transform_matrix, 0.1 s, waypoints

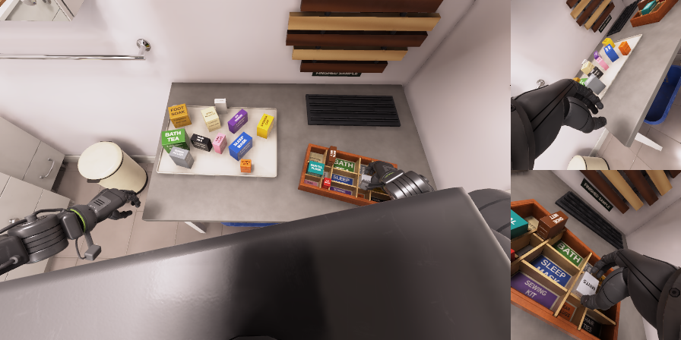R 290 -416 74, 0 0 -100, 88 -48 0, 43, tips 13 11 104, 20 67 105, 6 66 105, -9 36 47, -18 35 43. L 322 284 141, 8 -6 -99, -78 61 -10, 12, tips 13 -26 105, 20 -52 105, 6 -51 105, -9 -34 56, -18 -33 50. Base. Head -12 66. Camera 109 -12 728, 40 -8 -91, -20 -98 0
right matrix: 0.482 0.876 -0.001 0.290 0.876 -0.482 -0.001 -0.416 -0.001 0.000 -1.000 0.074; gripper: 0.043; thumb: 0.013 0.011 0.104; index: 0.020 0.067 0.105; middle: 0.006 0.066 0.105; ring: -0.009 0.036 0.047; little: -0.018 0.035 0.043
left matrix: -0.617 -0.782 0.084 0.322 -0.787 0.614 -0.062 0.284 -0.003 -0.104 -0.995 0.141; gripper: 0.012; thumb: 0.013 -0.026 0.105; index: 0.020 -0.052 0.105; middle: 0.006 -0.051 0.105; ring: -0.009 -0.034 0.056; little: -0.018 -0.033 0.050
base: 0.000 0.000 0.000
head: -0.202 1.151

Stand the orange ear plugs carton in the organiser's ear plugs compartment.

right matrix: 0.482 0.876 -0.005 0.294 0.876 -0.482 0.006 -0.404 0.003 -0.008 -1.000 0.108; gripper: 0.047; thumb: 0.013 0.009 0.104; index: 0.020 0.070 0.105; middle: 0.006 0.068 0.105; ring: -0.009 0.034 0.049; little: -0.017 0.033 0.045
left matrix: -0.617 -0.783 0.083 0.323 -0.787 0.614 -0.062 0.283 -0.003 -0.104 -0.995 0.141; thumb: 0.013 -0.026 0.104; middle: 0.006 -0.051 0.104; little: -0.018 -0.032 0.049
head: -0.201 1.136
